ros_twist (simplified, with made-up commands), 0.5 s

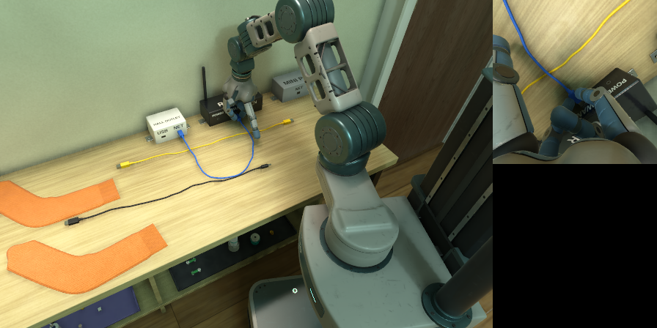R 244 -572 791, 4 -10 -99, 35 -93 10, 84, tips 0 -126 136, 13 0 161, 0 -23 98, -14 0 161. Base. Camera 371 372 1551, -12 -68 -73, -99 14 2

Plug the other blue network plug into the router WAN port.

twist: {linear: {x: 0.004, y: -0.010, z: 0.005}, angular: {x: 0.00, y: 0.00, z: 0.00}}
gripper: {position: 0.083}
thumb: {thumb_x: 0.000, thumb_y: 0.000, thumb_z: 0.000}
index: {index_x: 0.000, index_y: 0.000, index_z: 0.000}
middle: {middle_x: 0.000, middle_y: 0.000, middle_z: 0.000}
ring: {ring_x: 0.000, ring_y: 0.000, ring_z: 0.000}
cmd_vel: {linear: {x: 0.000, y: 0.000}, angular: {z: 0.000}}
